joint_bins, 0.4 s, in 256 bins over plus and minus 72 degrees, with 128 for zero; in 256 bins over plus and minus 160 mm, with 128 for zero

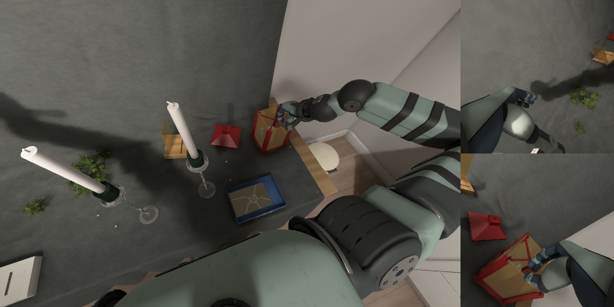R joints 146 84 36 126 56 21 -53, 453 -352 197, 8 2 -100, 100 -3 8, 9, tips 12 27 104, 19 48 106, 6 48 105, -8 36 47. L joints 167 40 -39 42 -64 -76 0, 418 551 520, 0 0 -100, -98 19 0, 81, tips 13 10 103, 18 -89 104, 3 -90 105, -11 -90 102. Torso joints 769. Base. Head -20 59. Camera 117 -24 686, 48 -17 -86, -34 -94 0

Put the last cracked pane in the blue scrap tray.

140 87 145 147 164 110 220 100 128 124 129 127 132 127 127 133 128 128 127 131 128 128 128 128 128 128 128 255 128 128 128 128 128 128 128 128 128 128 128 128 128 128 128 128 128 128
